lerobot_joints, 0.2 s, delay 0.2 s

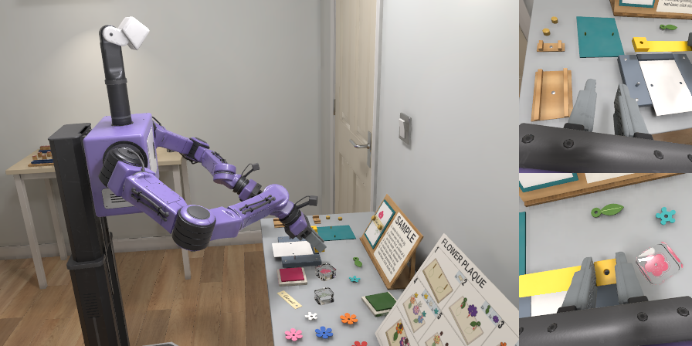R joints 60 50 104 100 12 74 45, 627 -228 71, 65 -6 -76, -10 -100 0, 27. L joints 54 39 99 119 -12 75 48, 524 25 104, 77 -29 -57, -35 -94 0, 26. Torso joints 758. Base. Camera 289 -1480 750, 12 94 -32, 99 -14 -5
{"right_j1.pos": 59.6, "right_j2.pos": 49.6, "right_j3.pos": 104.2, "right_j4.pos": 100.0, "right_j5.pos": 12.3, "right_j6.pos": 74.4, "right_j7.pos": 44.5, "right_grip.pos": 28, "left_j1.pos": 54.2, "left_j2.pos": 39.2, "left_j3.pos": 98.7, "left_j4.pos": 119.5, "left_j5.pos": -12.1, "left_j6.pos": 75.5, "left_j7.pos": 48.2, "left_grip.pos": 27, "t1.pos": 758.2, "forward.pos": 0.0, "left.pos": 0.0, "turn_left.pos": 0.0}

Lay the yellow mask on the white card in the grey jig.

{"right_j1.pos": 56.8, "right_j2.pos": 54.6, "right_j3.pos": 100.5, "right_j4.pos": 114.9, "right_j5.pos": 3.4, "right_j6.pos": 81.5, "right_j7.pos": 52.3, "right_grip.pos": 0, "left_j1.pos": 54.3, "left_j2.pos": 40.1, "left_j3.pos": 98.9, "left_j4.pos": 120.0, "left_j5.pos": -11.1, "left_j6.pos": 74.7, "left_j7.pos": 47.8, "left_grip.pos": 27, "t1.pos": 757.1, "forward.pos": 0.1, "left.pos": 0.0, "turn_left.pos": 0.0}
